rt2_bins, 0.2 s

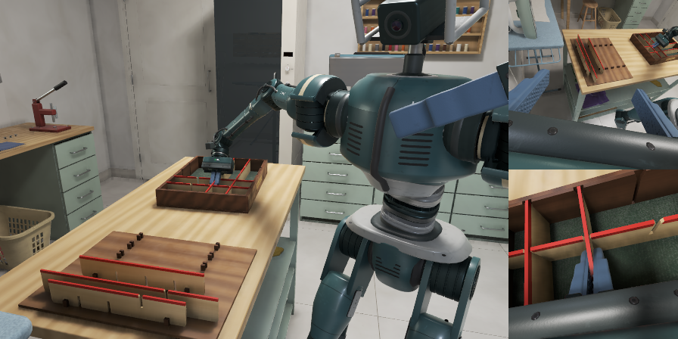R 45 -647 40, 59 38 -71, 55 -84 0, 4. L 504 204 472, 6 -89 -45, -100 -7 0, 110. Base. Camera 837 311 523, -69 -65 -31, -69 72 0

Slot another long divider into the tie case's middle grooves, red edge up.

0 128 127 128 128 128 128 224 128 128 128 128 128 128 0 128 128 128
